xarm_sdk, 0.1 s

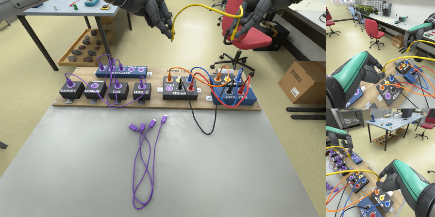R 621 -219 205, -27 50 -82, 90 43 -4, 0, tips 13 36 125, 16 58 126, 7 45 64, -10 43 56, -22 42 52. L 611 -20 209, -22 -58 -78, -92 39 -4, 0, tips 15 -37 124, 16 -57 127, 7 -44 63, -10 -43 56, -22 -42 51. Base. Head 0 40. Camera 163 0 398, 64 0 -77, 0 -100 0
right.set_servo_cartesian([620.7, -218.7, 205.1, -177.2, -34.7, 113.8])
right.set_gripper_position(2)
right.move_thumb(12.8, 36.3, 124.8)
right.move_index(15.7, 57.8, 126.0)
right.move_middle(6.7, 45.3, 63.7)
right.move_ring(-10.3, 43.2, 56.4)
right.move_little(-22.2, 41.6, 51.7)
left.set_servo_cartesian([611.1, -19.8, 209.4, -177.3, -38.2, -114.7])
left.set_gripper_position(0)
left.move_thumb(14.8, -36.6, 124.4)
left.move_index(16.4, -57.3, 127.0)
left.move_middle(6.6, -44.5, 63.0)
left.move_ring(-9.8, -43.2, 56.2)
left.move_little(-21.8, -41.7, 51.1)
base.move(0.0, 0.0, 0.0)
head.move(0.0, 39.9)

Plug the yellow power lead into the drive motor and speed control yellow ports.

right.set_servo_cartesian([631.0, -244.6, 179.7, -175.5, -35.2, 110.3])
right.set_gripper_position(0)
right.move_thumb(14.7, 45.4, 122.4)
right.move_index(17.1, 47.7, 123.0)
right.move_middle(6.6, 44.6, 63.2)
right.move_ring(-10.5, 42.9, 55.8)
right.move_little(-21.4, 41.5, 51.2)
left.set_servo_cartesian([622.2, -45.5, 184.2, -175.8, -39.9, -111.7])
left.move_thumb(16.8, -48.6, 120.4)
left.move_index(17.4, -44.3, 122.0)
left.move_middle(6.6, -44.4, 63.0)
left.move_ring(-9.9, -42.9, 56.5)
left.move_little(-21.5, -41.7, 51.1)
head.move(0.2, 39.8)
